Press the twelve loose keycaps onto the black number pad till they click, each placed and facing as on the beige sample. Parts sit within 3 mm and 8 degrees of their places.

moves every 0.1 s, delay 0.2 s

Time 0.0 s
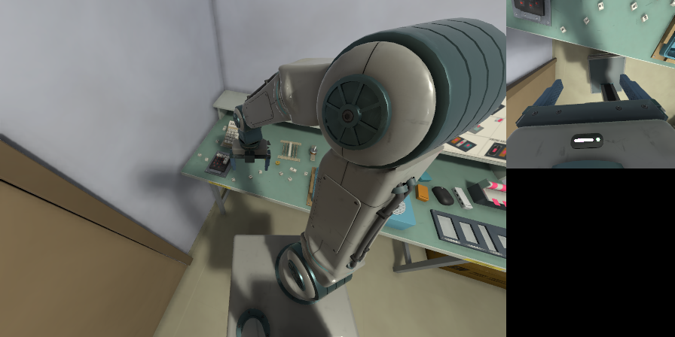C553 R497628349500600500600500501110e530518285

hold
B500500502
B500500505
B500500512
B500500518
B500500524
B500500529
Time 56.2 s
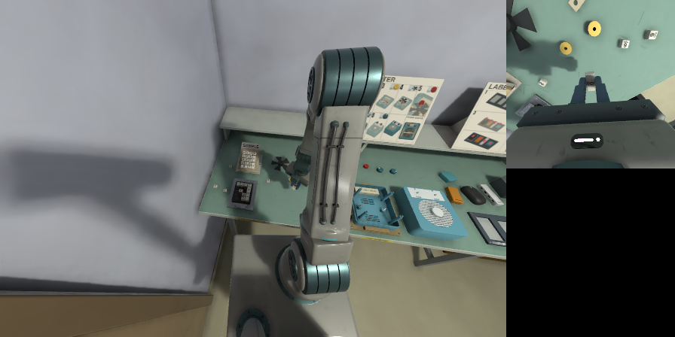C553 R547673356501600501580500440017e536533322

R451500494500456501500
R452500493500456501500
R452500493500456500500
R451500493500457500500
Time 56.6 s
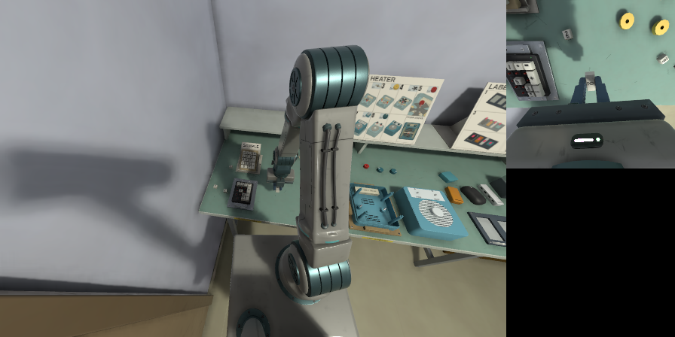C553 R525673353500600500600500502017e528532320

R451501493499457500500
R451501494499456500500
R451500494500456500500
R454502494500459501500
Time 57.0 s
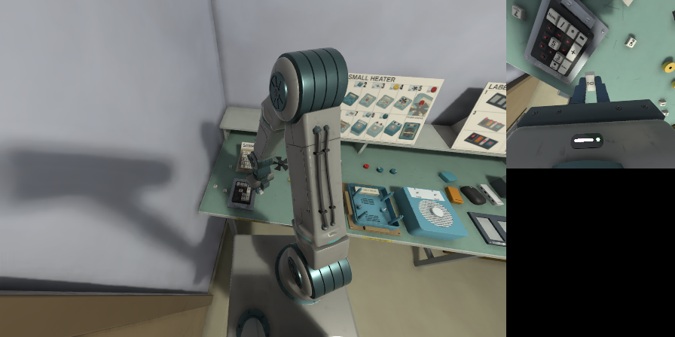C553 R505673350500600500578500563017e520533319

R460505494500464501500
R471507497500474500500
R483507498500484500500
R492504499500493501500
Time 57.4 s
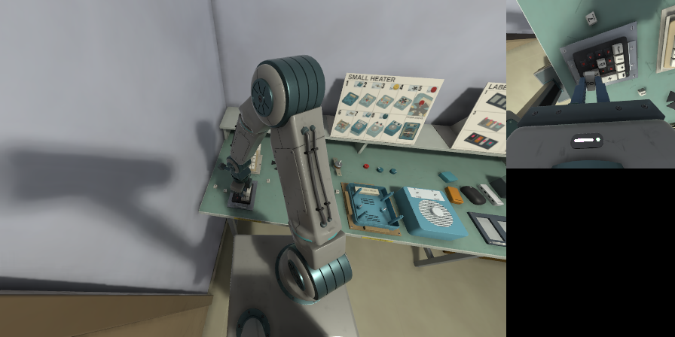C553 R483674346500600500523500597017e511537320

hold
R500500500500500500500
hold
hold
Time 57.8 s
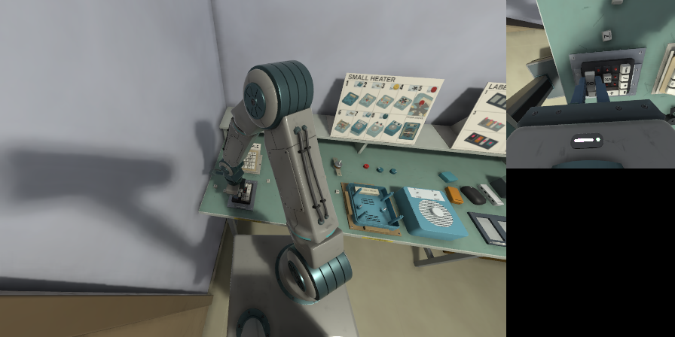C553 R480676346500600500513500599017e511538321

hold
R501505500
R500511499
R500513499
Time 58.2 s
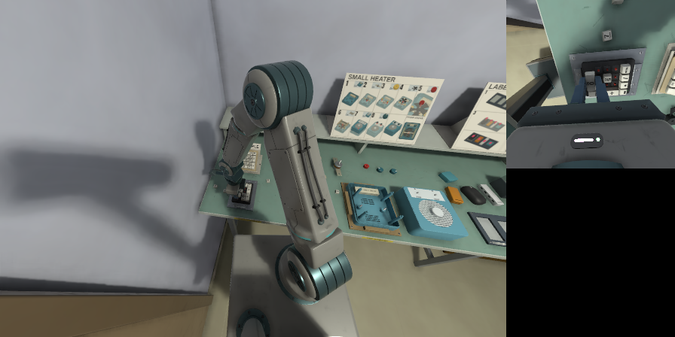C553 R480676346500600500513500599017e510538321

R500512499
R500509500
R500507500
R500504500
